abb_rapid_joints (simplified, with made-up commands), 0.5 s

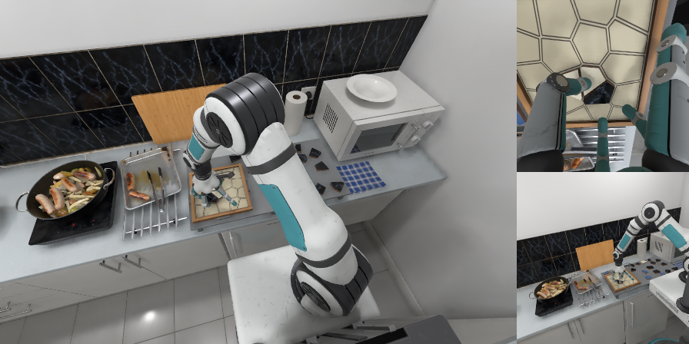R joints -30 38 109 0 33 -93, 496 256 115, 0 0 -100, -55 83 0, 67, tips 0 -41 147, 109 -36 133, 25 34 147, -24 33 147, -111 -36 131. Torso joints 861. Base. Camera 14 172 898, 57 -14 -81, -24 -97 0
MoveAbsJ [-30.3,37.9,108.6,0.2,33.4,-93.4], v10, fine, tool0;
g_MoveTo 66.9;
Set_thumb [0.0,-41.4,147.0];
Set_index [109.1,-35.8,132.6];
Set_middle [24.6,33.9,146.9];
Set_ring [-24.4,33.2,146.7];
Set_little [-110.8,-36.2,131.1];
Set_torso [861.3];
Set_base [0.0,0.0,0.0];

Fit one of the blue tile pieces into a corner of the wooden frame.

MoveAbsJ [-22.0,31.6,118.8,0.4,29.6,-64.0], v200, fine, tool0;
g_MoveTo 67.4;
Set_thumb [0.0,-41.7,147.0];
Set_index [111.6,-36.5,131.0];
Set_middle [24.3,33.7,146.9];
Set_ring [-24.9,33.5,146.8];
Set_little [-112.3,-36.6,130.0];
Set_base [0.0,0.1,0.0];
